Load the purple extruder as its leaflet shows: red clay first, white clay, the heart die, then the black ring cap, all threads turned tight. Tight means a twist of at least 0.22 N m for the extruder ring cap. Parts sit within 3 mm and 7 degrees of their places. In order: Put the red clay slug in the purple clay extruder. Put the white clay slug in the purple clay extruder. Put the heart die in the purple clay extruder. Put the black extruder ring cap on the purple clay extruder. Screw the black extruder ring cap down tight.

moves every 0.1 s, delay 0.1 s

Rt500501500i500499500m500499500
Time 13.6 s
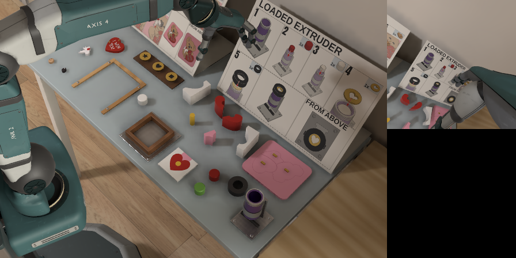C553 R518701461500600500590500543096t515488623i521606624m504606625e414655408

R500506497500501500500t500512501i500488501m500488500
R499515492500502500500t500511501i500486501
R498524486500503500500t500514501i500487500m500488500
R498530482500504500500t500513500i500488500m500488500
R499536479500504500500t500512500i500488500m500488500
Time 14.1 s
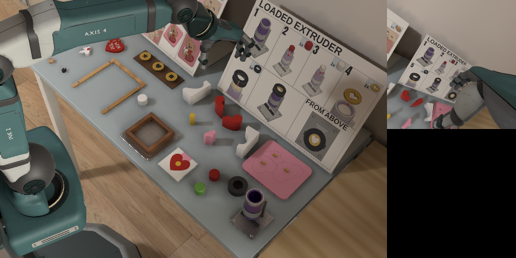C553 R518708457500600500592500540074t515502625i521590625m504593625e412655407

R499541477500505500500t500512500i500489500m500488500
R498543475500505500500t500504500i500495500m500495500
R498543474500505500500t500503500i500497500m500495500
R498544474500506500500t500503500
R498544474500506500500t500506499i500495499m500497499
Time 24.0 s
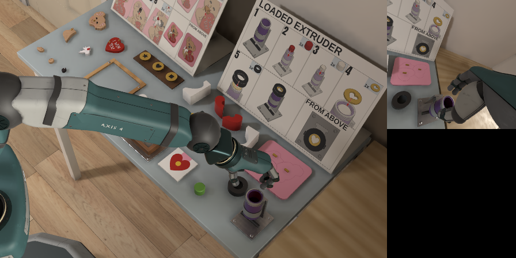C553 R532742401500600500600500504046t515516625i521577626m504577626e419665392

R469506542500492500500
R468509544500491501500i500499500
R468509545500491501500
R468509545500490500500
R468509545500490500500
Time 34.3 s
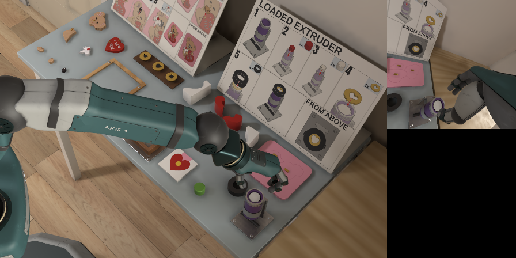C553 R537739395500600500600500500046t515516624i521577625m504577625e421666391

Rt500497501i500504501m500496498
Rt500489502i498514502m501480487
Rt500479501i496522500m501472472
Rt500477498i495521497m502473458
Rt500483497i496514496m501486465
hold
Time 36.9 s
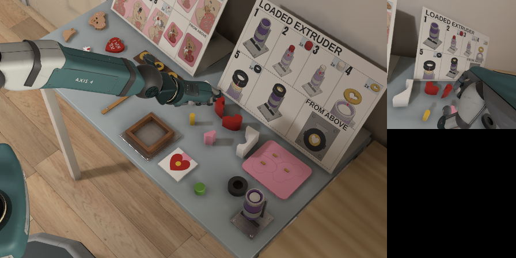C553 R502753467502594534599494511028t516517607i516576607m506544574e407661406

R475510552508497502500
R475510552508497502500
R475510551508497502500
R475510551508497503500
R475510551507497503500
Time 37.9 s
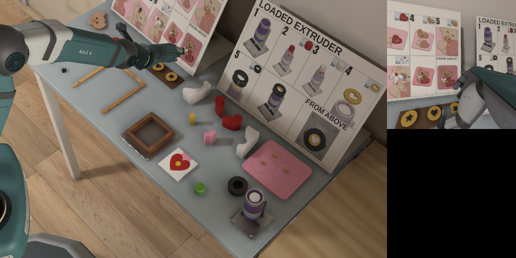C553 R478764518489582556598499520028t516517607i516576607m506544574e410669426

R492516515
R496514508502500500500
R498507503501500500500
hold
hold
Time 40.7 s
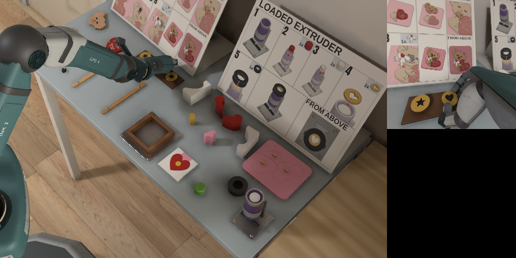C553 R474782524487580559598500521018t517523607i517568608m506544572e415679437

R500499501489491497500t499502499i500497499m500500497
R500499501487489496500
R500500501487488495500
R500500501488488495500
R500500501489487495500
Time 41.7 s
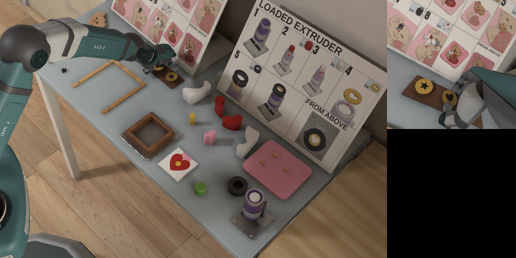C553 R475782524488598515579500561017t517524607i517568608m506544568e416680439

R499500501492486493500
R500500501493485492500
R500501501493485492500
R499501501494486492500
R499501501494486492500
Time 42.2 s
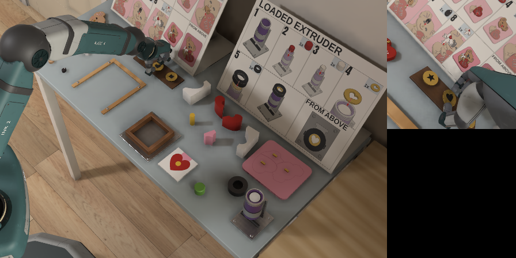C553 R475782524501600499560500580017t517524607i517568608m506544568e415681440

R499501501495487492500
R499501501496489493500
R499501500497491494500i501496499
R500497500498494496500t500502499m500500499
R500489499i501495499m500500498
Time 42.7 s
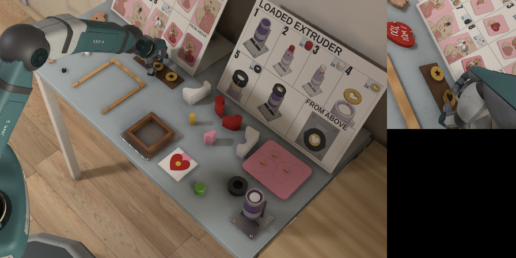C553 R475782524514599494543500590017t517524607i517568608m506544568e415681440

R501480497
R503473494500501500500t500501499i500497499
R507471486500503500500m500500501
R513470475500505500500
R518475463500507500500
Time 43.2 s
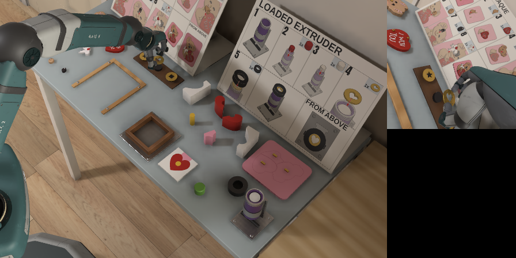C553 R477770519516599493543500590017t517524607i517568608m506544567e412674433

R521483455500508500500
R524489451500509500500
R525490449499510500500
R525490449499510501500
R526490449499510500500t500502499i501496498
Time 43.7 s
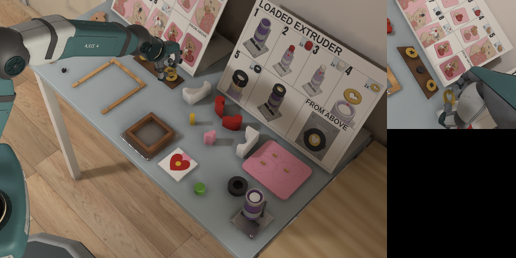C553 R487762498514599491555499583017t517524607i517568608m506544567e411668422

R526491448500510500500
R526491448500511500500i501495498m500500499
R526491448500511500500t500503498m500501498
R525491448499511500500
R525491447499511500500
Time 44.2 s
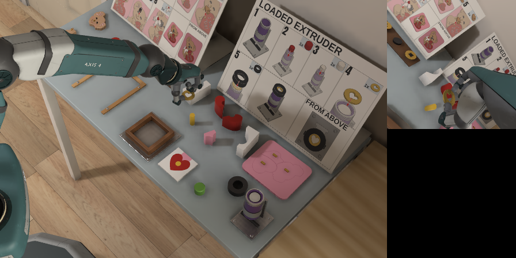C553 R500757471512599489571499571017t517524607i517568608m506544566e410664412

R526490447499511500500m500500499
R526490448499511500500
R525491448499511500500
R525491447500511500500
R525490447500511500500
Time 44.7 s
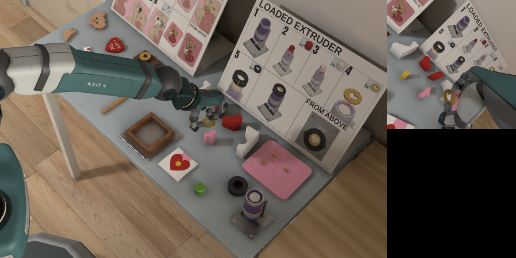C553 R513752444509599486584500555018t517524607i517568608m506545565e411663404

R525491447499510500500
R525491447499510499500
R524491449500510499500
R523491451500509500500
R520493456499508500500
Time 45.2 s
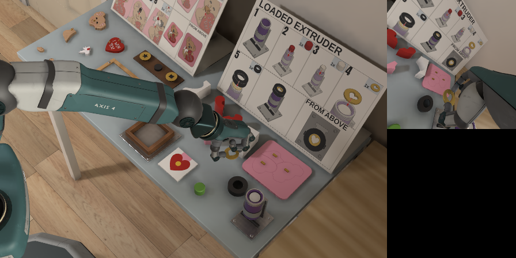C553 R526747417506599485593500538017t517524607i517568608m506545565e415664397

R518494461500507500500
R515496466500506500500
R513499470500505499500t499502499i501495498
R510502476500504499500t499501499i501496498
R507505484m500500501
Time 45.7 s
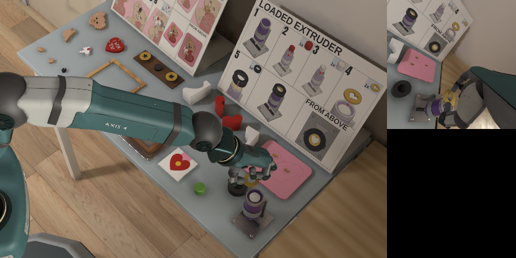C553 R535745397504599484597500525017t517524607i517568608m506545565e422667392

R504506491500501500500m500499502
R501504496m500499503
R500501498
hold
R500500500500500500500
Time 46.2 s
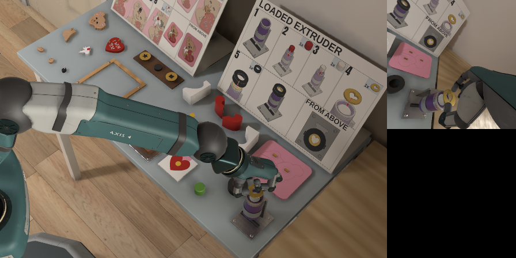C553 R537747394504599484597500523017t517524607i518568608m506544567e423668391

R500502500
R500506500
R500509499
R501508499
R500507500
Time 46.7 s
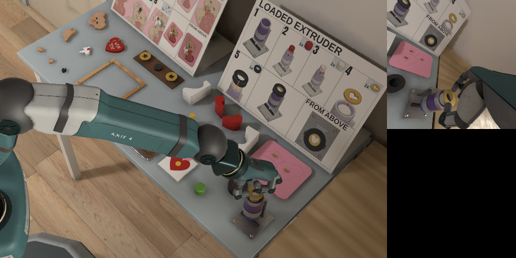C553 R537749393504599483597500523017t517524607i518568608m506544568e424668391

R500505500
R500503500
hold
hold
hold
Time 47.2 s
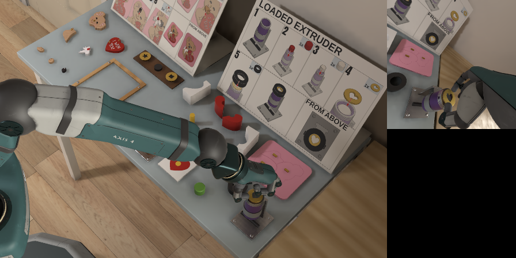C553 R537751393504599483597500523017t517524607i518568608m506544568e425669391

Rt500501499i500498499
Rt499500500i500499500
Rt500498500i500502500
Rt500495500i500505500
Rt499490502i499512501m500500502
Rt498488510i498515512m500500504
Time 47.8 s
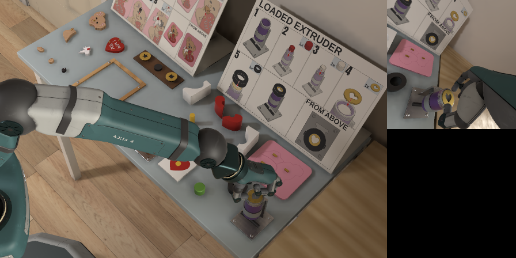C553 R537751393504599483597500523022t516520607i517572608m506544568e425669391

Rt498488513m500500505
Rm500500504
Rt498496505i499503503
Rt499499501i500502501
Rt501500500m500500501
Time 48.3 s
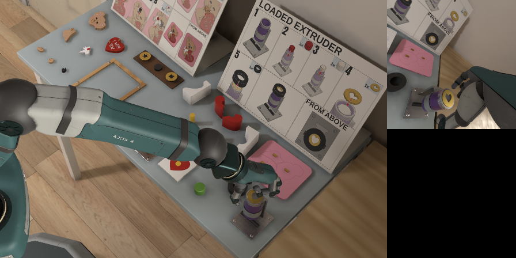C553 R537751393504599483597500523044t514506620i515587621m506543573e425669391

hold
hold
hold
R500496500
R500489500
R500484500
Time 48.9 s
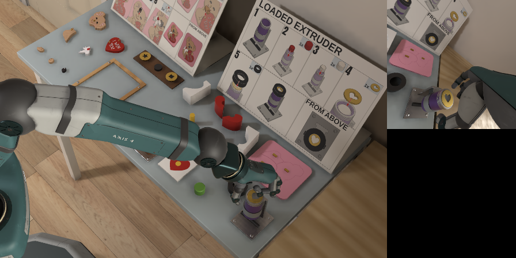C553 R537750393504599484597500523044t515507620i515587621m506543574e424669391

R500483500
R500487500
hold
hold
R500500500
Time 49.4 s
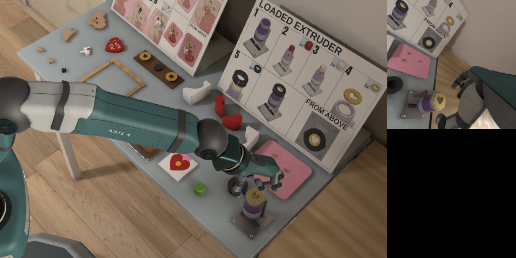C553 R537744393504599484597500523044t515507620i515587621m506543574e423667391

hold
Rt500499501i500501501
Rt500495502i499505503
Rt501490504i500510504
Rt499485502i500514502
Rt499487501i500512500
Rt501492500i500507499
Rt501496499
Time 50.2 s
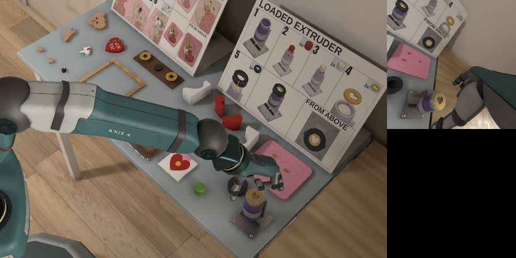C553 R537744393504599484597500523067t515491624i515603624m506543574e423667391

hold
hold
R498495507501501500500t499517502i500489502
R496492515503501500500
R494500524505502501500t500515501i500487501
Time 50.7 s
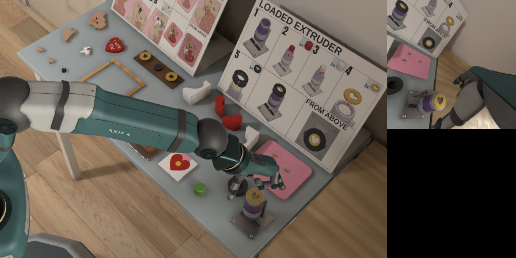C553 R537743394504599484597500522067t515491623i515603625m506543574e422667391

R492513530506502501500t500502500i500497500
R492525532506502501500t501512500i501485501m500500498
R492531532506502501500t500502500i500497500m500501500
R493534529506502502500m500500501
R494532524505502501500t500502499i500500499m500500501
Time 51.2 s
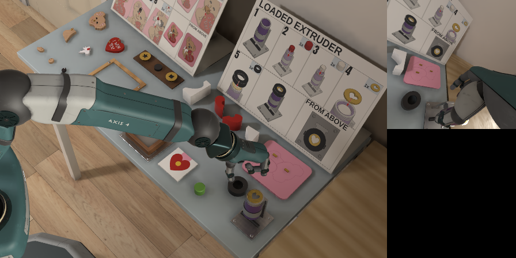C553 R533751410502600494598499519039t516510625i515584626m506544573e422667395

R496529519504502501500t501514499i501487500m500500497
R497526513t500502500i500498500m500500499
R498522509501500500500t500494500i500504500m500500501
R498517505501500500500t499490500
R499509502
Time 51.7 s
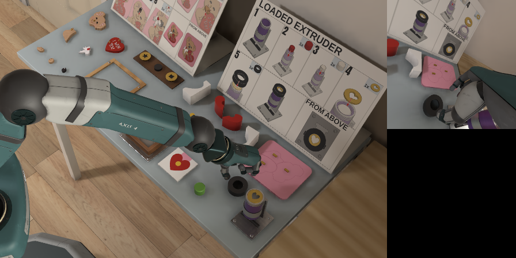C553 R530767419500600500599500516039t516510625i515585626m506544574e427671399

hold
hold
R500500500
R500502500
R500509500
R500516500
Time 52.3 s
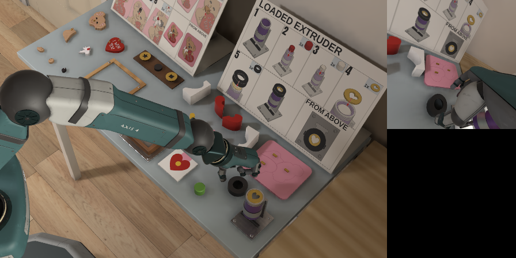C553 R530770419500600500599500516044t515507624i515587626m506544574e428672399

R500520500
R500520499
R500517499
R500513500
R500507500
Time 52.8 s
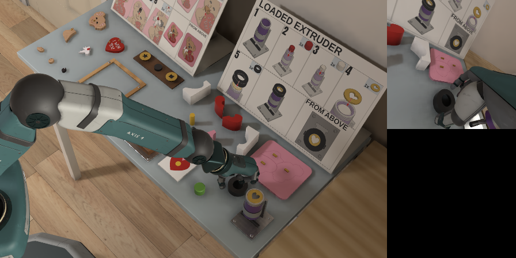C553 R530779419500600500599500516044t515507624i515587626m506544574e432674399

hold
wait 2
Rt500506500i500497500
hold
Ri500497500
Rt500504500i500496500
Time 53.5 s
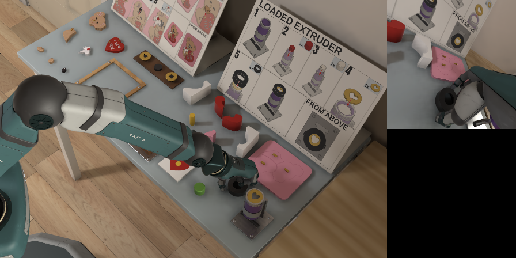C553 R530780419500600500599500516039t515510624i515585626m506544574e433675399

Rt500503500
Rt500503500i500496500
Rt500503500i499495500
Rt500504500
Rt501500500i500499500
Rt501506499i501494499m500500499
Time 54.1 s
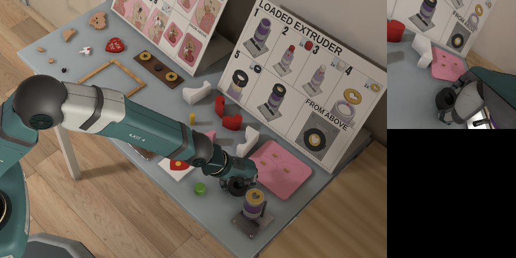C553 R530780419500600500599500516032t515515624i515579626m506544574e433675399

Rt501512498i502487498m500500497
Rt501516497i502484497
R500498500t500515498m500500497
R500489500t500517497i501484497m500500497
R500477499m500500497
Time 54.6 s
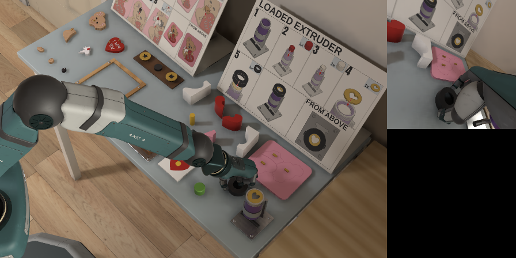C553 R530780419500600500599500516030t515516624i516577625m506544571e432674399

R501466496500501500500m500500497
R502460492500502500500
R503455486500503500500m500500497
R505452481500503500500
R506454476500504500500m500500497
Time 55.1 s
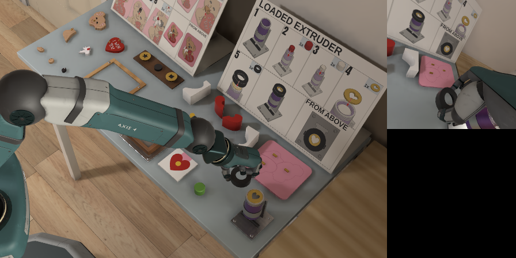C553 R532759415500600500599500513029t515516624i515577625m506544566e424668396

R507458473500505500500
R507464472500505500500m500501498
R507471472500505500500
R507484472500505500500
R506496475500504500500
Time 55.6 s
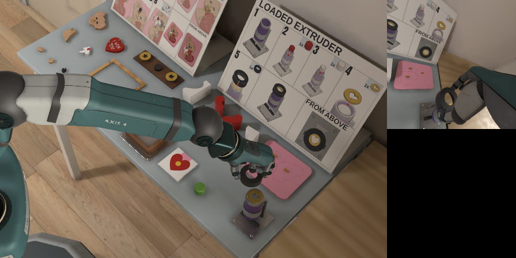C553 R535741402500600500600500505030t515516624i515577625m506545564e420666393

R504506482500503501500
R502510490
R501508495
R500503498500500499500
hold
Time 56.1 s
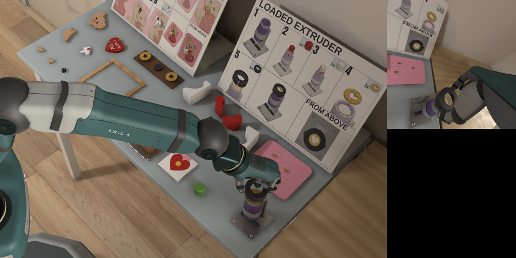C553 R537743394500600500600500500030t515516624i515577625m506545563e422667391

hold
R500505500
R500510500
R500512500
R500511500
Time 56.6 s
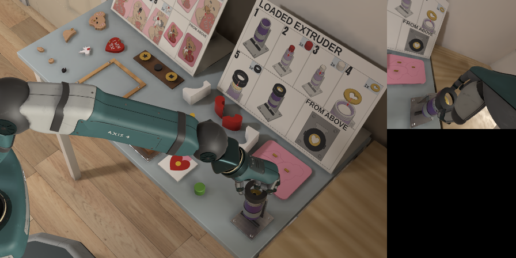C553 R537745394500600500600500500030t515516624i515577625m506545563e423667391

R500509500
R500507500
R500504499503504500500
R500501499506509500500
R500501498508511500500
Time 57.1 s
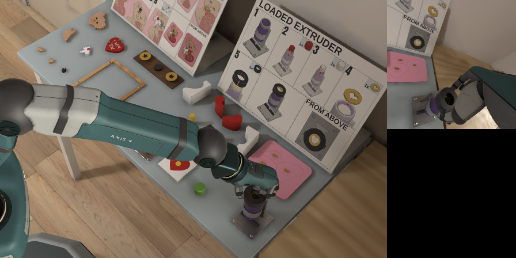C553 R537749394500600502600500498030t515516624i515577625m506545563e424668391

R500501498508511499500
R499501498508511498500
R499501498508511498500
R500501498507509499500
R500501498505507499500
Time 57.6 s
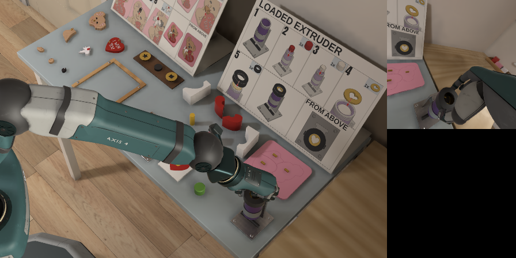C553 R536749394504599516597500477030t514517624i515577625m506545563e422667390

R500501499503504499500
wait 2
Rt501512499i501488499m500500499
Rt500504500i500496500m500500499
Rt500499500i500501500m500500501
Rt500497500i500503500m500500501
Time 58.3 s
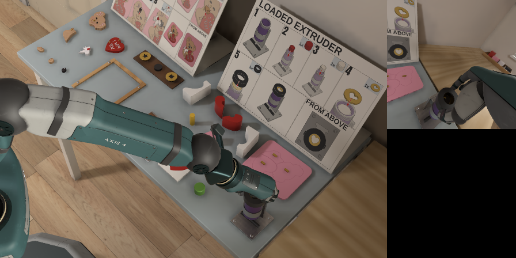C553 R536749394506598521596500471031t514515624i515578625m506545563e422667390

Rt500495500i500505500
Rt501486500i500517500m500499505
Rt501478500i500522499m500500506
Rm500500506
Rm500500505
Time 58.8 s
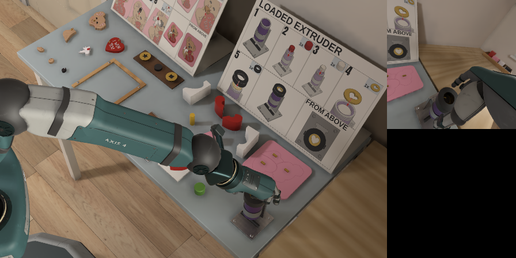C553 R536749394506598520596500471060t515496625i515599625m506544569e422667390

Rt500494499i500505499m500499504
R499497500m500499503
R498489500499499499500
R497484500497497497500m500500501
R494489500495494494500
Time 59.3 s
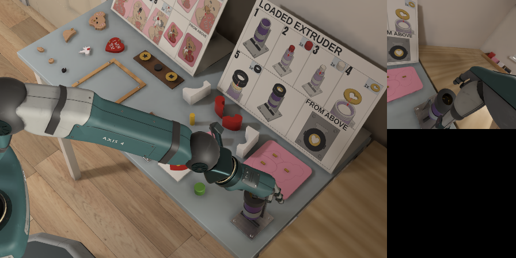C553 R536746394507598519596498472072t515488623i515606624m506543574e421666390

R492497499492491491500
R491503499491490490500
R492505500490491489500
R493506500490491489500
R492506500490491490500
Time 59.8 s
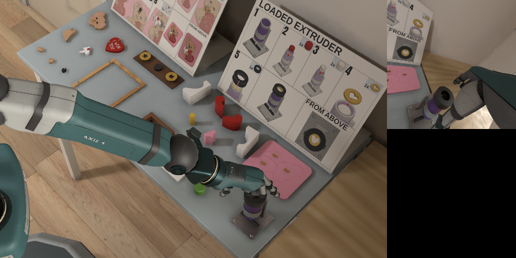C553 R533746393523597506597478490072t515488623i515606624m506543574e414663390

R492506499489492490500
R493506499489492489500
R494506500489493489500
R494507500489493490500
R495508499490494491500
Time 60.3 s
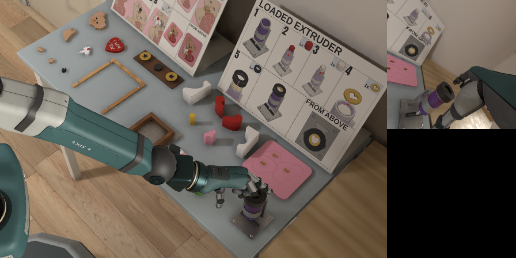C553 R529749392543590490590458512072t515488623i515606624m506543574e410661390

R496510499492496493500
R498513500495497495500
R499514499497499497500
R499510492499501499500
R497505487500502501500i501498501
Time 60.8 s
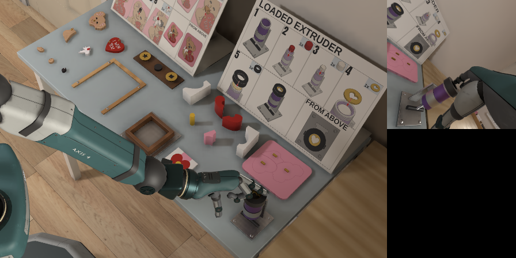C553 R528754391552584484585451520074t515488623i515609622m506543574e413662390

R492504486500503501500
R486503488i500494502
R482502493i499493503
R481502499i500491503
R483502506500499502500i500491503
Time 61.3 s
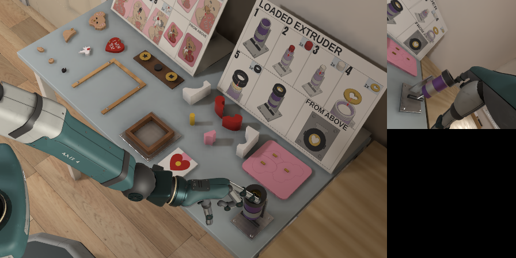C553 R521754387552584483585451518074t515488623i515610622m506543574e408660390

R487503511500498502500i501490503
R492503514500497502500i501490504
R498503517500497502500i502490504
R505503517500497501500i503489504
R511504515500497501500
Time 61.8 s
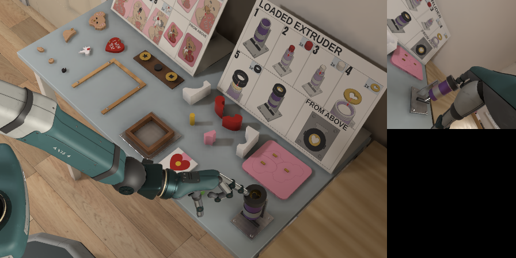C553 R518754393552584485585451521073t515488623i513607623m506543574e406659391

R516504512500498502500i504491503
R518505507i505492503
R519505500i505493503
R517506494500501503500
R514506489500502503500i504493502
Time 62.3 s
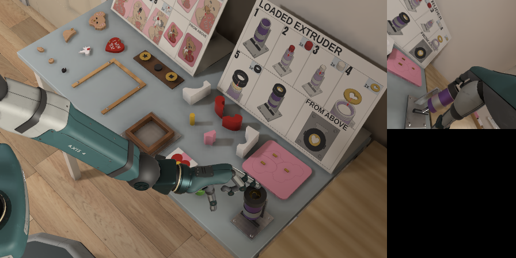C553 R527754395553584486584451522071t515488623i515604624m506543574e412662391

R509506485500503503500i504494502
R503506483500503503500
R496507482500503503500i502496501
R489508483500503503500
R484507486
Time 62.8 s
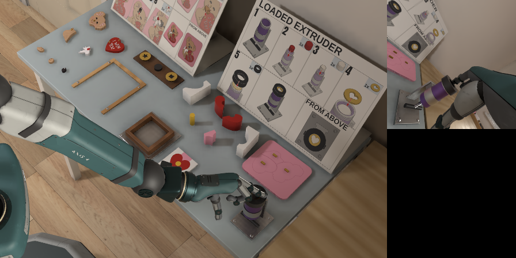C553 R528754389553584484585450518072t515488623i519605624m506543574e413662390

R481506492i500494502
R481506499i499494502
R483506505500499503500
R486505510500498503500i499492502
R492504514500497502500
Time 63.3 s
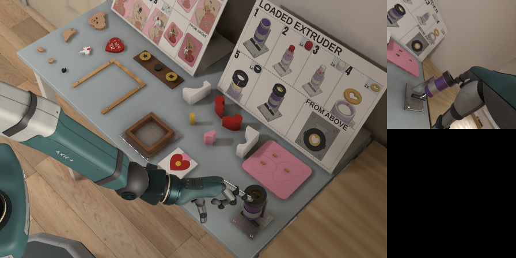C553 R519754389552584484585451519073t515488623i515608623m506543574e406660390

R498504516500496502500
R504505516i501492503
R509505515500497503500i503493503
R515505512
R519506507
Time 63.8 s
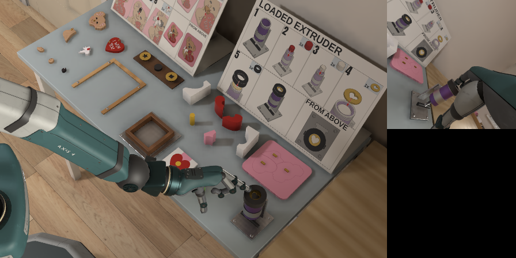C553 R521754396553584486584451522071t515488623i513604624m506543574e407660391

R519506500i504495502
R517506495499501502500i504495502
R514506489500502502500i505495502
R510506487500503503500
R505505490
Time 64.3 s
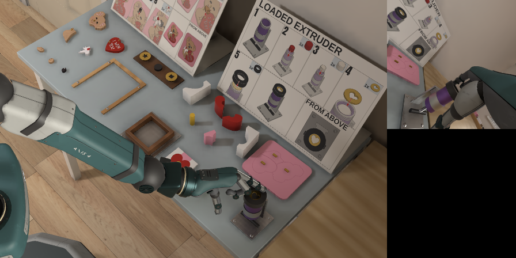C553 R529754394553584485584450521072t515488623i516605624m506543574e413662391

hold
R502506497
Ri500495502
hold
R501506496
